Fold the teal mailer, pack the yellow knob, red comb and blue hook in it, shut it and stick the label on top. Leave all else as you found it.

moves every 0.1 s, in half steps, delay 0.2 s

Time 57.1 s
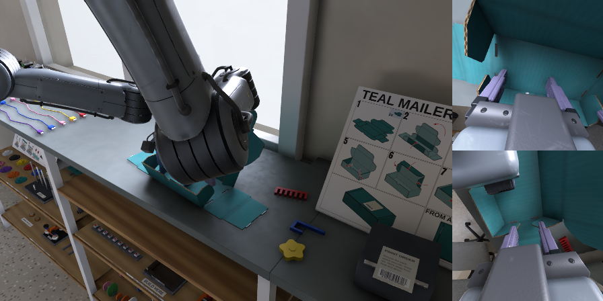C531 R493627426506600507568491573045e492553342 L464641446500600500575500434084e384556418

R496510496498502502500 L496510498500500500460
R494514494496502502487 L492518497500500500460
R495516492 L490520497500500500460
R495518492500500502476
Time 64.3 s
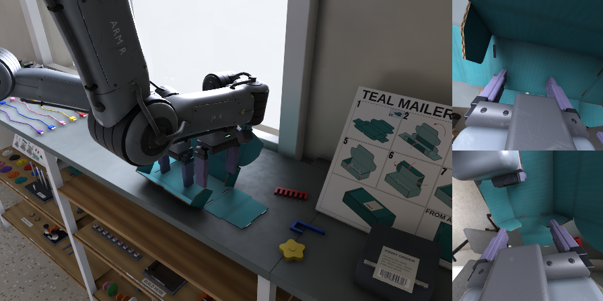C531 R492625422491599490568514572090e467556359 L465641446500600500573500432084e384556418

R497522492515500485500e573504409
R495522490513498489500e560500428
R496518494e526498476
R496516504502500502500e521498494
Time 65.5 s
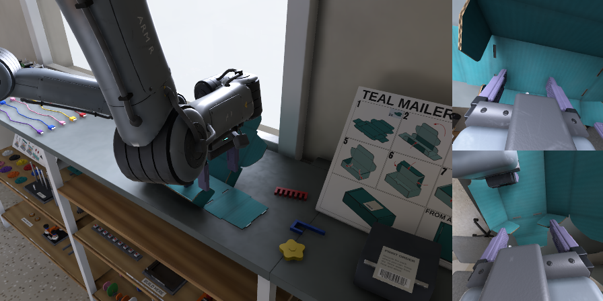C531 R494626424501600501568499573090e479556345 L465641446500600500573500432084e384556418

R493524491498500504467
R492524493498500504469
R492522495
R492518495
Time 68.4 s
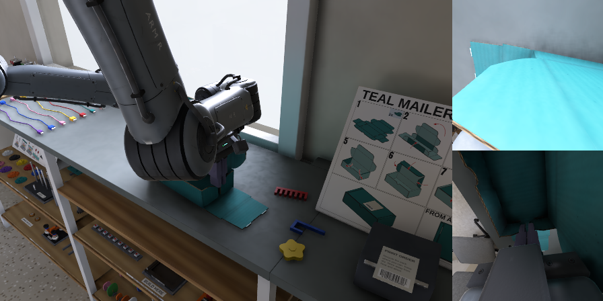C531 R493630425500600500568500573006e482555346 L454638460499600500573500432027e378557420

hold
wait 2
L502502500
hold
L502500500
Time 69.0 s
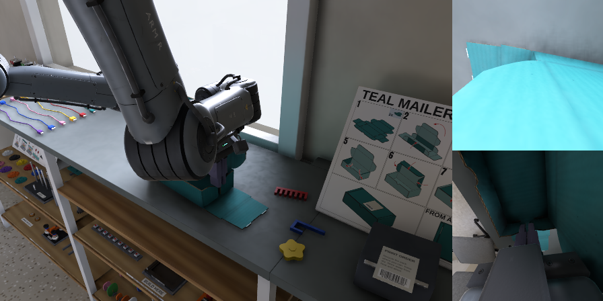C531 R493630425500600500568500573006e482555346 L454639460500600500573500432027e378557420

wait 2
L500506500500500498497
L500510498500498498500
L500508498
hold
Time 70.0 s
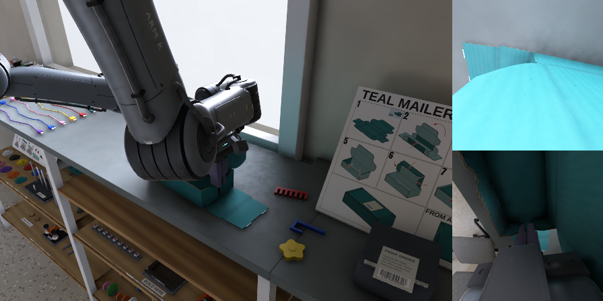C531 R493630425500600500568500573006e482555346 L455641460500600500574500433016e379557420

L500500500500500500497
hold
hold
hold
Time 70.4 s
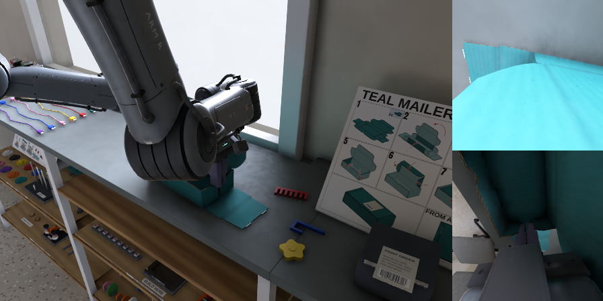C531 R493630425500600500568500573006e482555346 L455641460500600499574499433007e379557419

L498504500500500500497
L498508498
L494514498
R500504496500502500497 L492520495
R505482492500512500500
R511462487500522500500
R513470481500532500500
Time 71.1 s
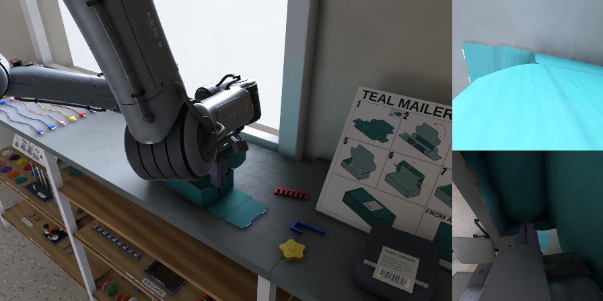C531 R493630425500600500569500572006e482555346 L455641460501600500574499433007e379557419

R516490479498536500500
R518500479500538500500
R517502481500538500500
R518502479500538500500
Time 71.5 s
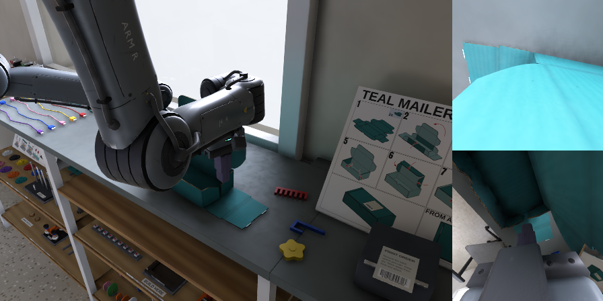C531 R497625421500600500585500553000e473557345 L455641460501600500574499433007e379557419

R515502481500538500500
R517504481500536498500
R515504481500536500500
R516504479500538500500
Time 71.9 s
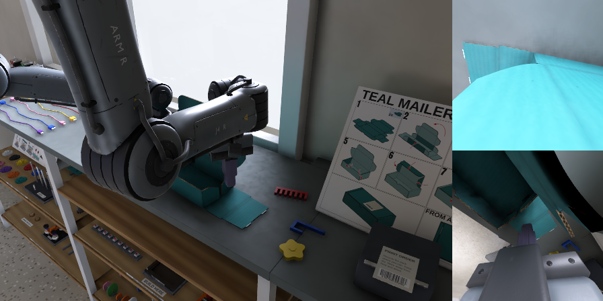C531 R501625417500600500596500526000e470557341 L455641460501600500574499433007e379557419

R515504481500538500500
R520506479498536500500
R517506481498536500500
R520510479500538500500
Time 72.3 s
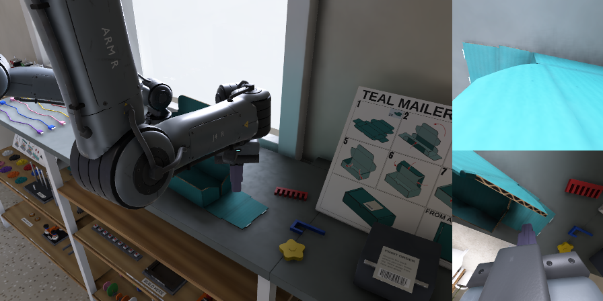C531 R504626413500600500600500498000e468558338 L455641460501600500574499433007e379557419

R520512477500538500500
R524516476500538498500
R526520476500538498500
R530528472500538500500
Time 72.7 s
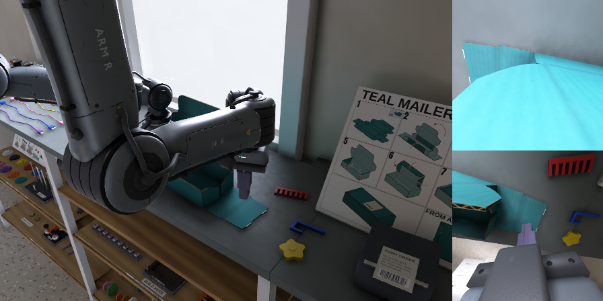C531 R509628409500600500595500470000e467558336 L455641460501600500574499433007e379557419

R532532472500536500500
R530530474500532500500
R526526478500526500500
R513516487500514500500
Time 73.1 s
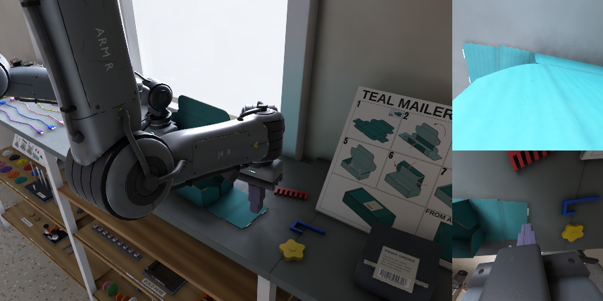C531 R516635403500600500583500444000e469557333 L455641460501600500574499433007e379557419

hold
hold
R498516500500500498500
R498530504
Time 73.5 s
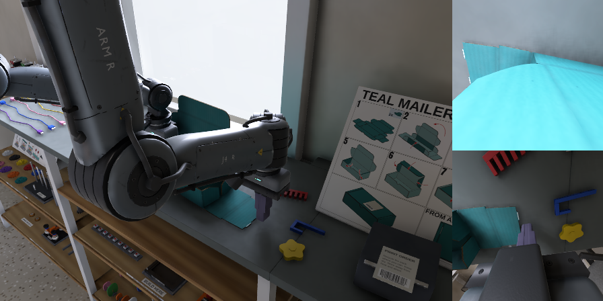C531 R518637401500600500578500437000e470557333 L455641460501600500574499433007e379557419

R491522507
R489506509502500498500
R490498505511500493500
R494492502519500485500
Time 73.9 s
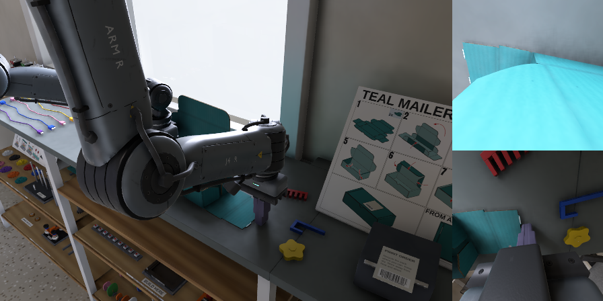C531 R518641403501600500577499437000e472557332 L455641460501600500574499433007e379557419

R496488500523500482500
R494486502523502484500
R492484501518510495500e491492465
R490482503513518509540e468502498
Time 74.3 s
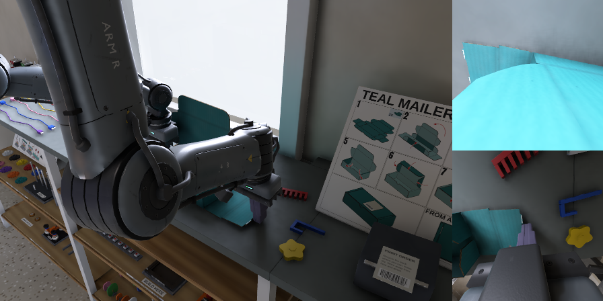C531 R517640403512598513577499436000e472555322 L455641460501600500574499433007e379557419

R490480505512512523540e449512534
R485482507510502531540
R483488509508496529540
R481492511504492524540
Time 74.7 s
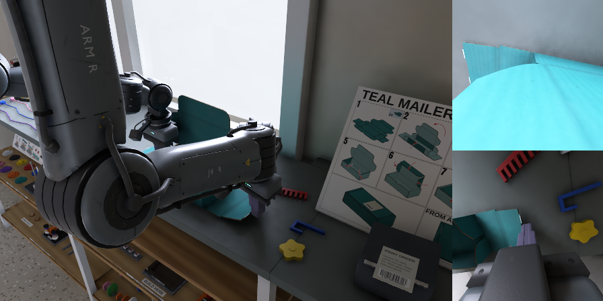C531 R516636404507597522571510430000e467555321 L455641460501600500574499433007e379557419

R481496511502492522540
R479498510504492522500
R479498510506492527500
R475496516508492531500
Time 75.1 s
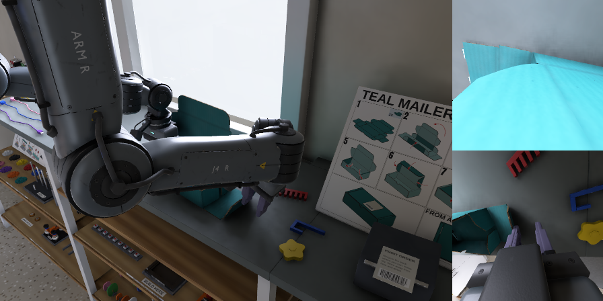C531 R513633406488596525570526433033e463558336 L455641460501600500574499433007e379557419

R466492523508494525500
R462488527509498517500
R460488529505500508500
R458488531504500504500
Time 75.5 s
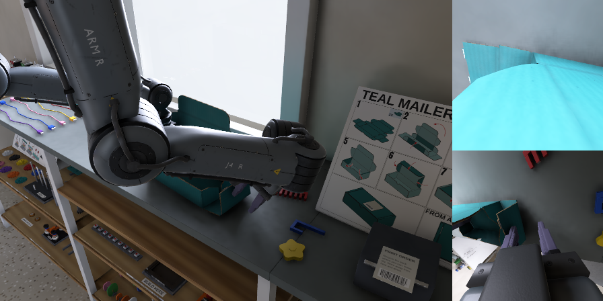C531 R508632410468590531566544439043e467557350 L455641460501600500574499433007e379557419

R458490531
R460492531
R462498529
R462502529
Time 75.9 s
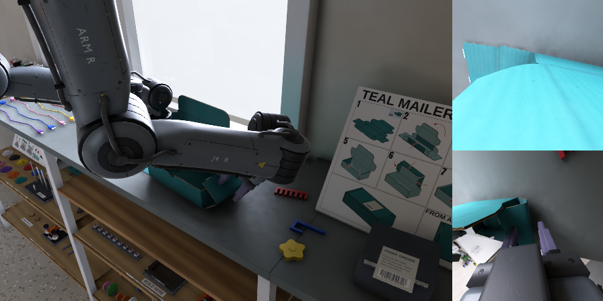C531 R499629418465588533564548440043e462557354 L455641460501600500574499433007e379557419

R464504529498500500500
R466504527496500496500
R479506518487500487500
R491506507480500478500
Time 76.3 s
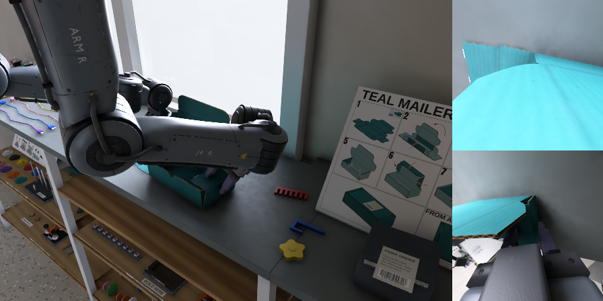C531 R491629425465588532565547440043e457556354 L455641460501600500574499433007e379557419

R498506500476500472500
R498508498474500470500
R500510496474500472500
R502510494476500472493
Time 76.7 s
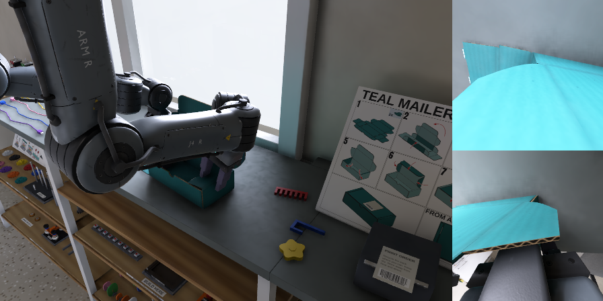C531 R489630427481597517571526434044e457557346 L455641460501600500574499433007e379557419

R507506490476500472500
R511504487474500472488
R511504487474500472500
R511502487476500474500
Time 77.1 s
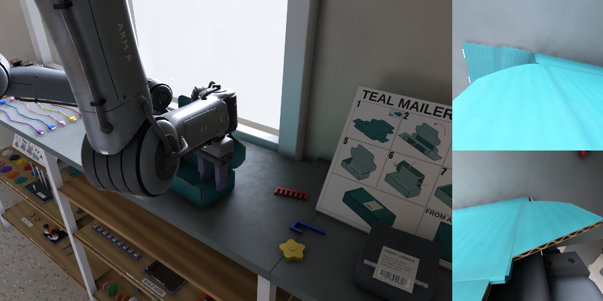C531 R490631426502600498573497432036e470557342 L455641460501600500574499433007e379557419

R509502489483500483500
R507502492
hold
R502500494500498500468
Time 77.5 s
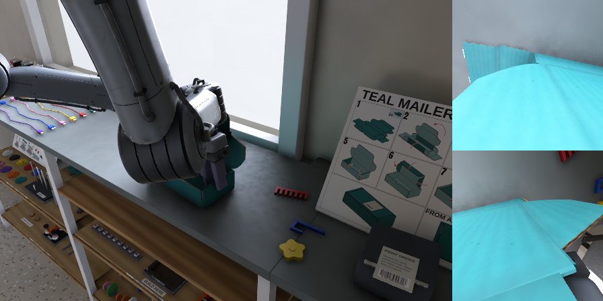C531 R492632424517597484571476434032e479556346 L455641460501600500574499433007e379557419

hold
hold
R502502496
hold
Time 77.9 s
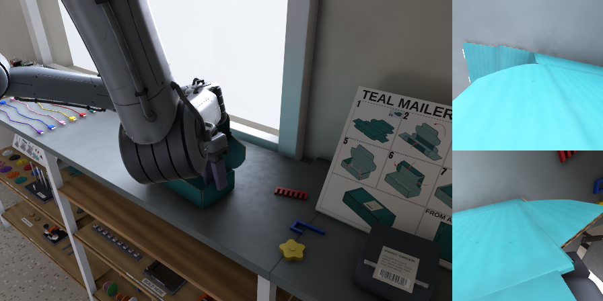C531 R492632424518597485571477434025e480556346 L455641460501600500574499433007e379557419

hold
R502502494500500500500
R502502494505500508500
R502502494513498515500
